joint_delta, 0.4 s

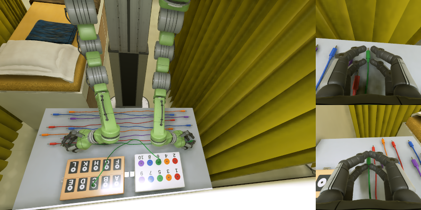R joints -15 5 49 35 75 128 -37, 543 -295 68, 0 -86 -50, -100 1 0, 0, tips 18 -3 145, 18 6 146, -18 8 147, -18 -7 147. L joints -6 9 39 36 82 117 -29, 543 361 27, -5 86 -50, 100 6 0, 9, tips 18 12 146, 18 -12 147, -18 -12 146, -18 12 146. Torso joints 745. Base. Camera 795 4 851, -51 19 -84, 10 98 16

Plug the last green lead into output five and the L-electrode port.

R500501500499500501499500t500532476i500455461m500453460r500546459 L503497501502502497498501t500500500i500500500m500500501r500501501 B500500500
